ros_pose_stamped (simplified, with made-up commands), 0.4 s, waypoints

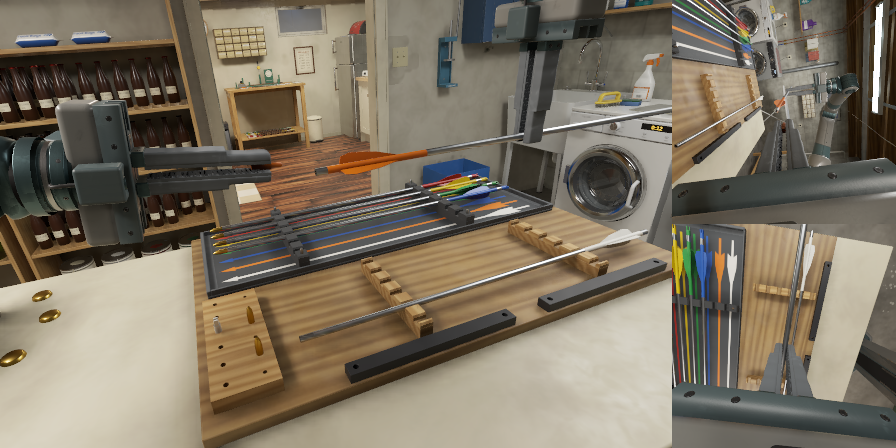R 513 -388 247, 0 0 -100, -98 21 0, 8. L 580 -8 267, -22 -97 -11, -3 -11 99, 7. Base. Camera 202 128 373, 78 -47 -42, -54 -84 -7
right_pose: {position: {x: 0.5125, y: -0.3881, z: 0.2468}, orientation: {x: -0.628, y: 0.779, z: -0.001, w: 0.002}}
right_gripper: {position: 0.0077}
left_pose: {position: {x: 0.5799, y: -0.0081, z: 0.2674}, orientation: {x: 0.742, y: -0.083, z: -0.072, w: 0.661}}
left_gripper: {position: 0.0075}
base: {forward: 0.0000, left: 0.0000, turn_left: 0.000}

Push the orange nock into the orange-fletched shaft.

right_pose: {position: {x: 0.5032, y: -0.3988, z: 0.2828}, orientation: {x: -0.631, y: 0.776, z: 0.006, w: 0.002}}
right_gripper: {position: 0.0000}
left_pose: {position: {x: 0.5775, y: -0.0375, z: 0.2794}, orientation: {x: 0.703, y: -0.077, z: -0.078, w: 0.702}}
left_gripper: {position: 0.0005}
base: {forward: 0.0002, left: -0.0001, turn_left: 0.000}
